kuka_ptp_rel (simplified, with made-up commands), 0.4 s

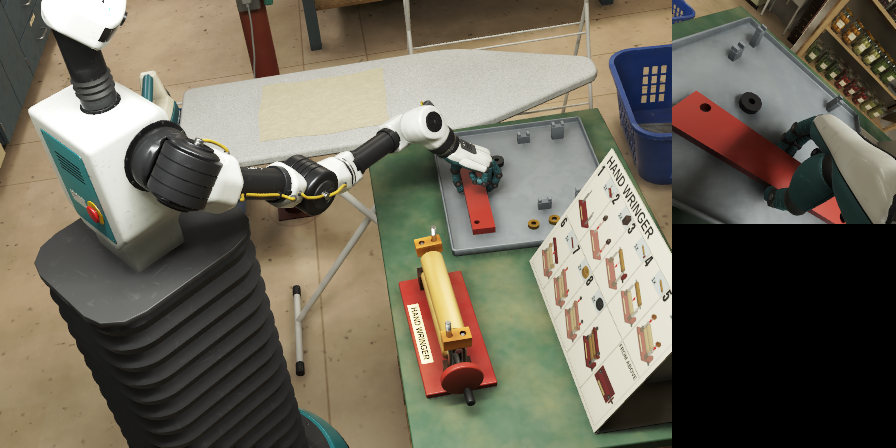R joints 45 -6 39 -35 -61 56, 659 -234 23, 0 -1 -100, 74 -67 0, 46, tips 15 15 125, 24 76 126, 6 77 126, -10 40 66, -21 39 60. Torso joints 445. Base. Camera -482 -1218 1291, 45 60 -66, 71 -69 -14

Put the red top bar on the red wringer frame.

PTP_REL {A1 -0.31, A2 -0.12, A3 1.73, A4 0.30, A5 -1.20, A6 -0.85}
GRIP(27.6)
SET_thumb({thumb_x 2.0, thumb_y 28.5, thumb_z -7.0})
SET_index({index_x -2.0, index_y -15.7, index_z -3.0})
SET_middle({middle_x 0.0, middle_y -14.4, middle_z -4.3})
SET_ring({ring_x 0.1, ring_y -0.2, ring_z -4.3})
SET_little({little_x 1.0, little_y 0.6, little_z -3.8})
